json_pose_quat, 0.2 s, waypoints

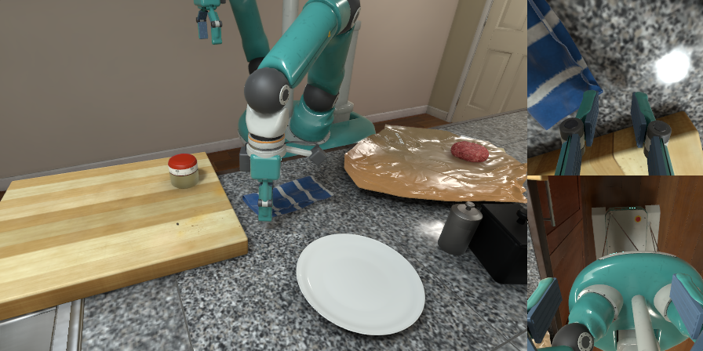R 364 73 290, 0 0 -100, 0 -100 0, 96. L 429 518 45, 0 0 -100, 53 85 0, 31. Camera 664 942 420, -40 -75 -53, -88 47 1
{"right": {"position": [0.364, 0.073, 0.290], "rotation": [0.000, -1.000, 0.000, 0.000], "gripper": 0.096}, "left": {"position": [0.429, 0.518, 0.045], "rotation": [0.002, -0.275, -0.962, 0.001], "gripper": 0.031}}

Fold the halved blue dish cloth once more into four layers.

{"right": {"position": [0.364, 0.072, 0.290]}, "left": {"position": [0.428, 0.511, 0.047], "rotation": [0.004, -0.325, -0.946, 0.003]}}
